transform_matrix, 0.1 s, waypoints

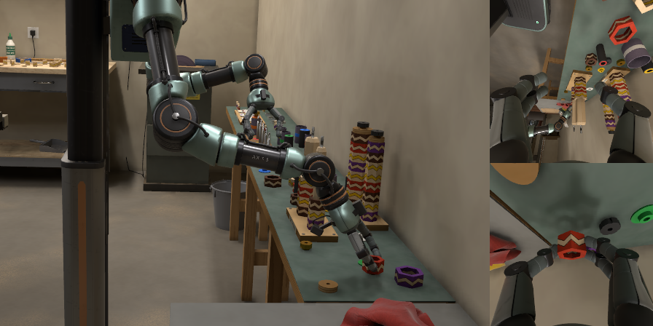R 544 -501 59, 54 -18 -82, 31 95 0, 34, tips 0 -25 144, 12 26 146, -12 26 146. L 416 203 195, 7 -57 -82, 99 12 0, 72, tips 0 45 145, 12 -44 147, -12 -44 147. Base. Camera 70 -1771 594, 14 96 -24, 99 -13 5
right matrix: -0.782 0.311 0.540 0.544 0.255 0.951 -0.177 -0.501 -0.568 -0.001 -0.823 0.059; gripper: 0.034; thumb: 0.000 -0.025 0.144; index: 0.012 0.026 0.146; middle: -0.012 0.026 0.146
left matrix: -0.101 0.992 0.073 0.416 0.811 0.125 -0.571 0.203 -0.576 0.002 -0.818 0.195; gripper: 0.072; thumb: 0.000 0.045 0.145; index: 0.012 -0.044 0.147; middle: -0.012 -0.044 0.147
base: 0.000 0.000 0.000

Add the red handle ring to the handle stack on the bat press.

right matrix: -0.815 0.143 0.561 0.538 0.117 0.990 -0.083 -0.443 -0.567 -0.002 -0.823 0.141; gripper: 0.019; thumb: 0.000 -0.002 0.135; index: 0.012 0.005 0.139; middle: -0.012 0.006 0.140
left matrix: -0.112 0.991 0.074 0.416 0.814 0.134 -0.566 0.203 -0.571 -0.003 -0.821 0.195; gripper: 0.073; thumb: 0.000 0.046 0.145; index: 0.012 -0.045 0.147
